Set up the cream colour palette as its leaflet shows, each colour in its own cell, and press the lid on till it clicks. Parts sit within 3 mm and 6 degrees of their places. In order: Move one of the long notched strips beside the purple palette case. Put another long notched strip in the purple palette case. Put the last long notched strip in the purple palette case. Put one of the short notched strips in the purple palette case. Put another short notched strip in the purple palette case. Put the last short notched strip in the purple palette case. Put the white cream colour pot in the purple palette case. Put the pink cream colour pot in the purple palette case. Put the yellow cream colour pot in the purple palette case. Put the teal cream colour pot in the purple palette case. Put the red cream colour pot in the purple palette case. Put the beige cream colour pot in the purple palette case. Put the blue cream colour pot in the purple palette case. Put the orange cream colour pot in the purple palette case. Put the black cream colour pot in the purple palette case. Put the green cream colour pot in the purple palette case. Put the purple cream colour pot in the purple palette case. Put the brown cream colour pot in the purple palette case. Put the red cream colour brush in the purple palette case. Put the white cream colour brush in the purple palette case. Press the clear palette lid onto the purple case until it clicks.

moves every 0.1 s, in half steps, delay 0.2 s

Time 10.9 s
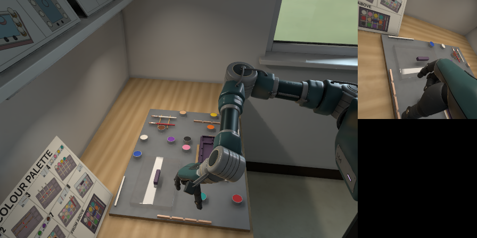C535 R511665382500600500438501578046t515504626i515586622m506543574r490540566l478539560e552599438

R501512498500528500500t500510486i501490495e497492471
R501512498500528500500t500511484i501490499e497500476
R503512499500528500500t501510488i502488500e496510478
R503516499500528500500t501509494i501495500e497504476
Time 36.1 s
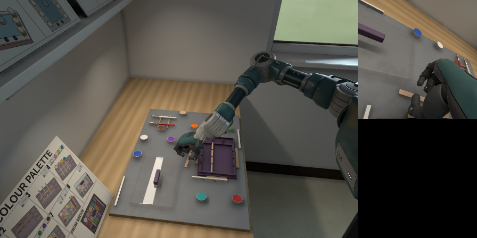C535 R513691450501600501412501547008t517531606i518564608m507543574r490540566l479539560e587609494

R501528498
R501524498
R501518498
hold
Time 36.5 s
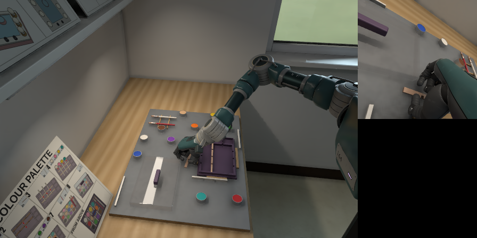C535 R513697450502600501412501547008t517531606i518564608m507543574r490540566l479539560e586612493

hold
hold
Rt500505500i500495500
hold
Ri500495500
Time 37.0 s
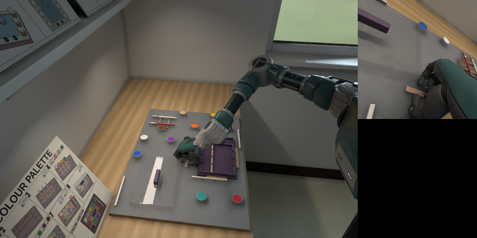C535 R513698450501600501412501547007t517531606i518563608m507543574r490540566l479539560e586613492

Ri501495500
Ri501495500
Ri500497500
Rt501501498i501497497m500500499r500500499l500500499
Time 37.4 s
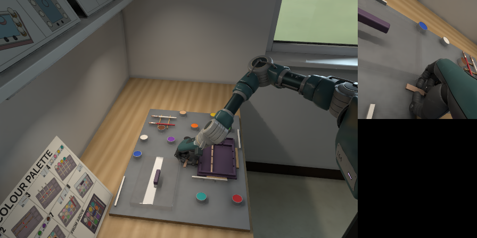C535 R513698450501600501412501547000t517535607i519557609m507543574r490540566l479539560e586613492

Rt501506496i501494495m500500497r500500497l501500498
Rt501509494i502491493l501500497
Ri502491495m500500497r500500497
Rt501510495i502490495m500500497r500500497l501500497
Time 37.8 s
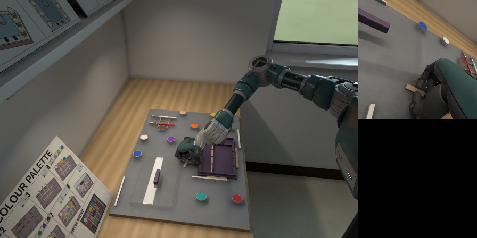C535 R513698450501600501412501547000t518535605i519556607m507543572r490540564l479539558e586613492

Rm500500497r500500497
Rm500500497r500500497l500500498
Ri501489494m500500497r500500497l500500498
hold
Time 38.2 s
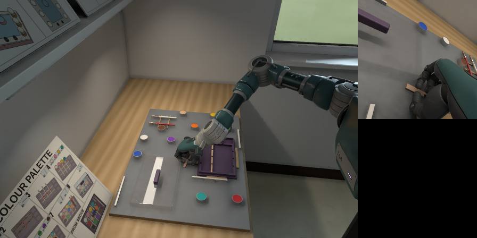C535 R513698450501600501412501547000t517535605i519556608m507543568r490540561l479539555e586613492

R503496499t502510495m500500497r500501497l500501498
R503490499
R501482498
R502476496m500501498r499501499l500501499
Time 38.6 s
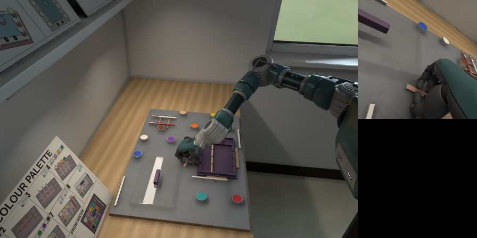C535 R513697450502600501412501547000t517535605i518556609m507543565r490541558l479540552e586612493

R502474496
R501476498
R500482500m500501500r500502499l500501499
hold
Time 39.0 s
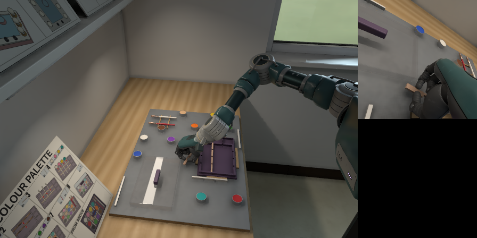C535 R513693450501600501412501547000t518535606i519556609m507544563r490541557l478541552e587610493

hold
hold
R504488497
R501478494
R495468479502496501500
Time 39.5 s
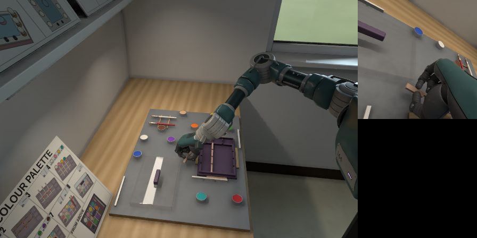C535 R513691450502600501412501547000t518535606i519556609m507545563r490543556l478541551e587610494

R490466459502494501500
R482468439500490500500
R477476427500488500500
R475484423500488500500
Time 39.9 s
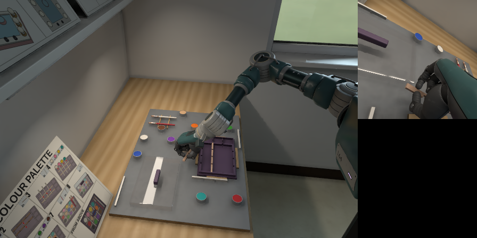C535 R511685445501600501410500544000t518535606i519556609m507545563r490543556l478541551e584607491

R476488422500490500500e451494456
R476490420500490500500e451494452
R476492420500490500500
R475494419499490502500
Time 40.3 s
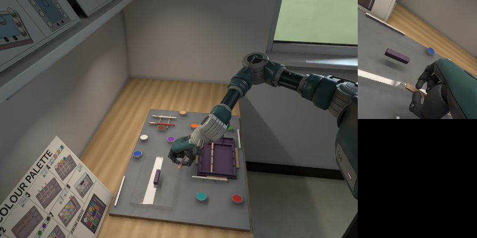C535 R505682429501600501407501537000t518535606i519556609m507545563r490543556l478541551e573606482

R476498422499490502500
R476500422500490500500
R476502422500488500500t501510496i502489492
R475504419500488500500
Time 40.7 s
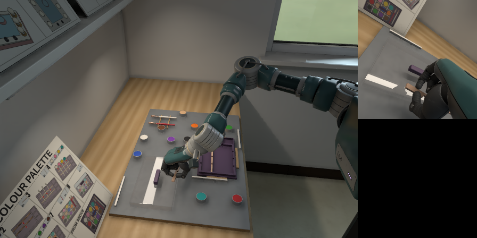C535 R499681413501600501405500530000t518535606i519556609m507545563r490543556l478541551e564607471

R476506420499488502500
R477510423499488502500
R478516430501490503500
R484520449502492501500t503512493i496491494
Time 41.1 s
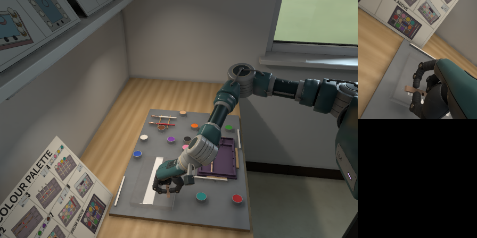C535 R494683396501600501402501521000t517535607i525554607m507545563r490543556l478541551e557609458

R492518469500494500500
R498510487t505512492i498494497
R500504496499498502500t502513492i500496502
Rt501510494i499499504
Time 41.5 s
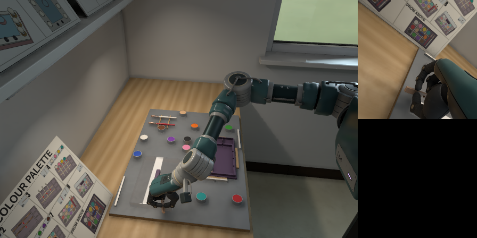C535 R490687387501600501401501516000t517535608i521547601m507545563r490543556l478541551e555612451

hold
Rt501510494m500499501r500500501l501500501
R503502499501502494500m500499502r500499502l501499502
R501504498502506488500t501509495i501497499m500499503r500499502
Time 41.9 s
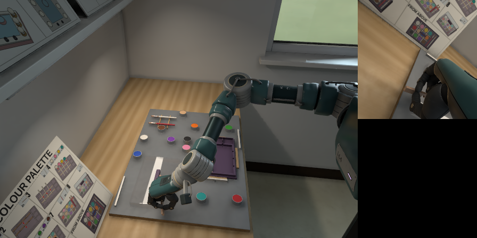C535 R490687387500600501401500516000t517536608i520548604m507545563r490543556l478541551e555612452

R499506497503508481500t501509495i501496498
R501506498503506486500t501510495i501495498m500500501
Ri500494498
Rt502510494i500494497m500500499l500501500
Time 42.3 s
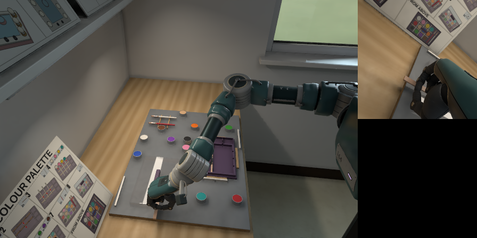C535 R490688387510599502402509520000t517538607i521549606m507544566r490542558l479540553e554612448

Rt502510495m500501498r500501499l500501499
R501492498t501504497i500499499m500500497r500501497l500501498
R501484498t501502499i501500500m500501499r500501499l500500499
R501468498m500500501r500499501l500499501
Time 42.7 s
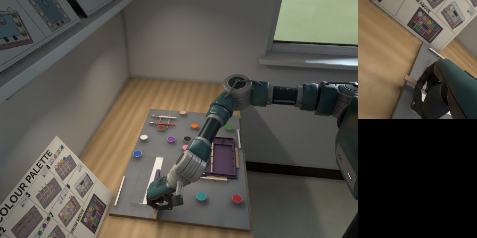C535 R491688387511599502403510520000t517539607i519550607m507545565r490543558l478541552e554612448

R503454499t501502498m500500503r500499503l501499503
R503454499m500499503
R503466499i499500500r500499502
R501482498m500500502l500500501
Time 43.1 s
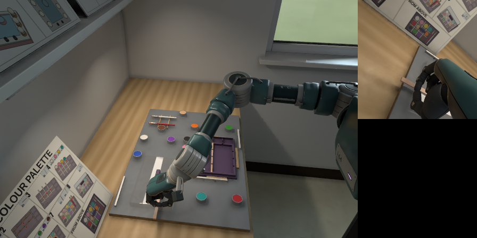C535 R491681387511599502403510520000t517539607i521550607m507545566r490542559l479540553e554608449

R502492496
hold
hold
hold
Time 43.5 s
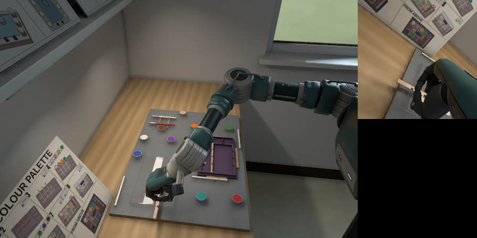C535 R491678387511599502403510520000t517539606i519551607m507544568r490541560l478540554e554607450

R501500498t500501501i500502504m500499502
Rt501493509i498516515m499498515r500500501
Rt500471518i499535520m498510540r500500502l500500501
Rt497456516i502546513m499541553r500499504l500500502
Rt497461508i506537503m500558540r500499505l500500503
Rt499477500m501551518l500500502
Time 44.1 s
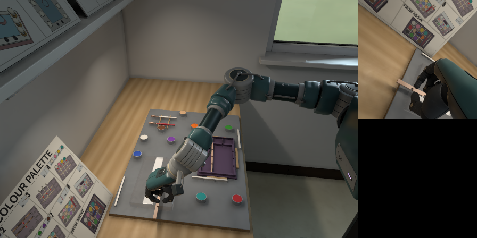C535 R491678387511599502403510520023t518522621i518576626m505545596r490541561l478540555e554607450

Rt500489497i503509497m501527502l500500502
Ri501504499m501512499
Rl501499502
R501496498501504498500t500508501i500492501m500495500
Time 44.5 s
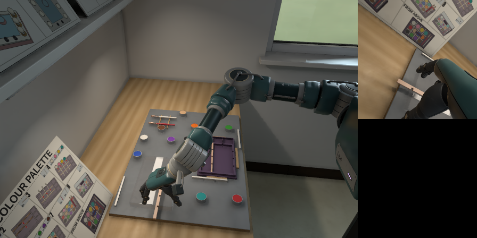C535 R491678387511599502403510520096t515489623i523604625m506603626r490540566l478540558e554607450

R501492498499512497500t500513501i500485501m500488500
R501488498498520495500t500516501i500486501m500488500
R501488498496528491500t500513500i500488500m500488500
R501490498495534488500t500513500i500488500m500488500
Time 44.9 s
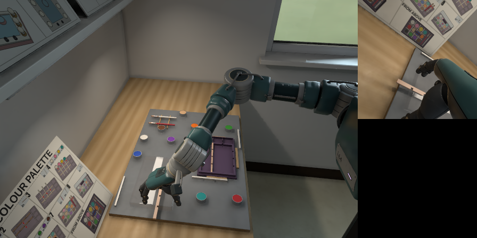C535 R491677387512599501404512526083t515498624i523594625m506597625r490540566l479539559e554606448

R503494499495536488500t500515500i500489500m500488500
R502494501495538488500t500514500i500488500m500488500
R502496501494538490500t500511500i500488500m500488500
R503496499494536490500t500509500i500488500m500488500
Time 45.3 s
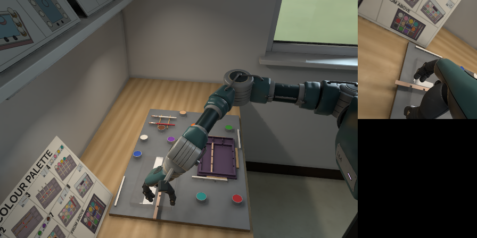C535 R491675387519598493414520547051t515515624i524580625m506583625r490540566l479539559e552607444

R504496500493536492500t500508500m500488500
R503496499491536491500t500502500i500494500m500495500
R503496499491536491500t500503500i500496500m500495500
R504496500490536493500i500498499m500499499
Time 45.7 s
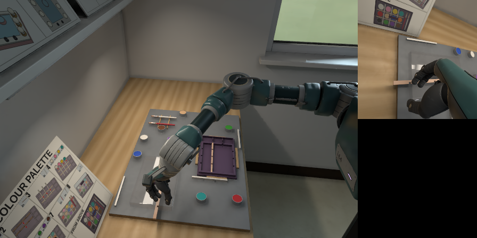C535 R491674387522596483431528567026t515526624i524567626m506568625r490540566l479539559e552608441

R504498500490536493500t501508498i500496499m500495499r500500499l500500499
R504498502489536494500t500501500i500499500m500499500r499500500l500499500
R504498500489536494500t500506498i500497499m500497499r500500499l500500499
R504498500489538494500t499498501i500501501m500501501r500500501l500500501
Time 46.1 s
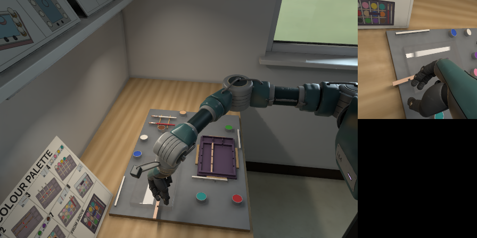C535 R492674387521593470453537580018t516531624i524563625m506564625r490540565l479539559e552609441

R504498500488538496500
R506500501488536496500i500502501m500501501
R507500499488536498500
R507500499488536498500
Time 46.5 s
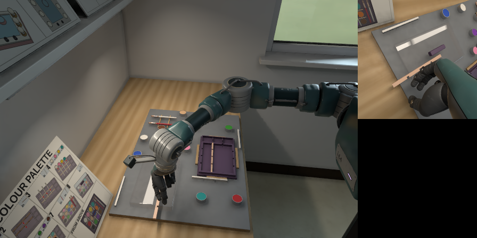C535 R492674387514589457477545586019t515530624i524564626m506564626r490540566l479539560e552611442

R507500499487536500500
R507500499487536500500
R508500497488536501500
R507500499488536501500
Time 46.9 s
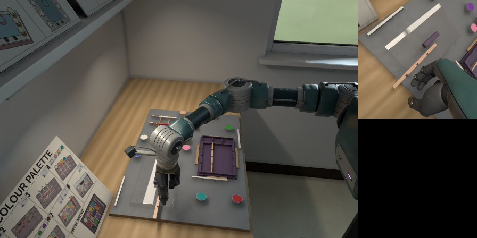C535 R493674387502585447500553585020t515529624i524564626m506564626r490540566l479539560e553613446

R508502497487536502500
R507502499487536502500
R508502497489536503500
R508502497488538505500
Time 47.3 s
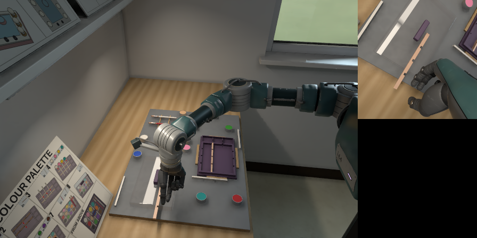C535 R493674386486580442521560577020t515529624i524564626m506564626r490540566l479539560e555616451

R509504496488538505500
R508502497488536505500
R507504495490536506500
R507504495491536509500
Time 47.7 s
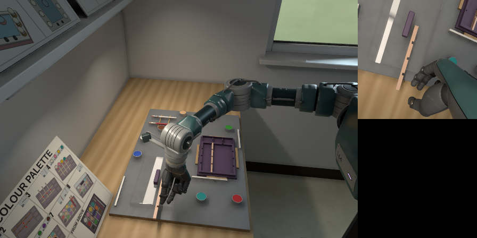C535 R494675386467574442538567564020t515529624i524564626m506564626r490540566l479539560e557619456

R509504496491536509500
R509504496491536509500
R507506495491536509500
R507506495493536510500
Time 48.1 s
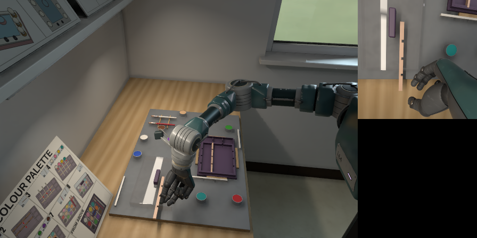C535 R494675386448568448548573548020t515529624i524564626m506564626r490540566l479539560e559621459

R507506495493536510500
R508508493494536508500
R508508493494538511500
R506508492496538512500
